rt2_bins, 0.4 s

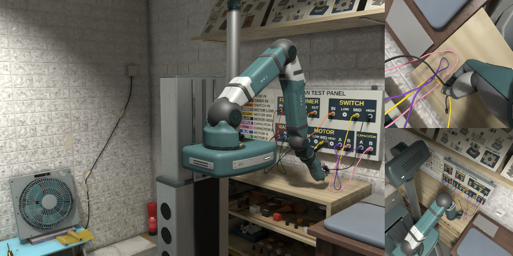R 140 547 66, -6 98 -21, 24 -19 -95, 0, tips 15 39 125, 18 48 125, 6 44 70. Base. Camera 850 -830 457, -75 65 -14, 66 75 -1

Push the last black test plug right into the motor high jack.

0 128 128 130 128 128 128 255 128 129 128 128 127 128 128 128 124 128 128 128
